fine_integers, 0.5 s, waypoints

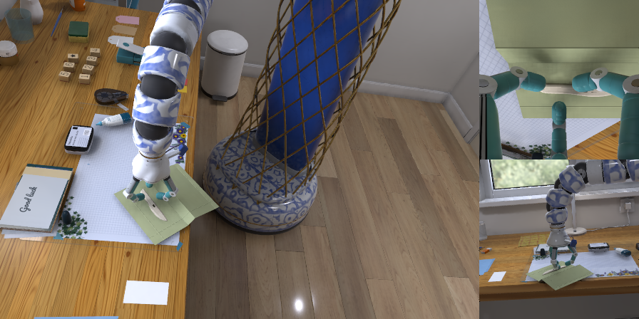R 832 135 768, 0 0 -100, 57 82 0, 34, tips 0 -25 133, 21 12 132, -21 12 133. Camera 1243 620 1583, -60 -37 -71, -67 72 19
83187,13470,76788,9415,29929,-17,3367,0,-2510,13255,2140,1239,13228,-2133,1240,13253

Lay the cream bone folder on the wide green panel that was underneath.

83194,13435,81588,9249,30009,34,3418,0,-2578,13297,2201,1267,13236,-2131,1243,13233
